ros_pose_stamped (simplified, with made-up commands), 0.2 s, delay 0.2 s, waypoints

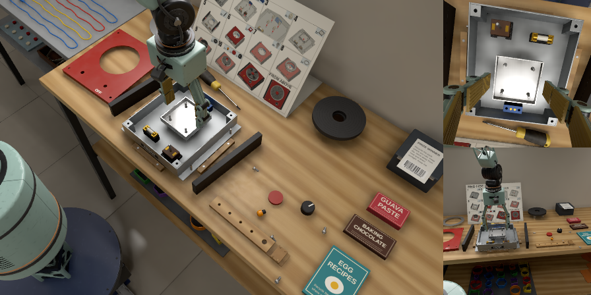R 169 -562 79, 1 -1 -100, 75 66 0, 112. Base. Camera -534 -585 947, 54 -6 -84, -12 -99 0
pose: {position: {x: 0.1686, y: -0.5625, z: 0.0794}, orientation: {x: 0.412, y: 0.911, z: -0.003, w: 0.006}}
gripper: {position: 0.1120}
base: {forward: 0.0000, left: 0.0000, turn_left: 0.000}

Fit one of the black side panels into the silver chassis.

pose: {position: {x: 0.1748, y: -0.5568, z: 0.0946}, orientation: {x: 0.413, y: 0.911, z: -0.001, w: 0.000}}
gripper: {position: 0.0720}
base: {forward: -0.0001, left: 0.0002, turn_left: 0.000}
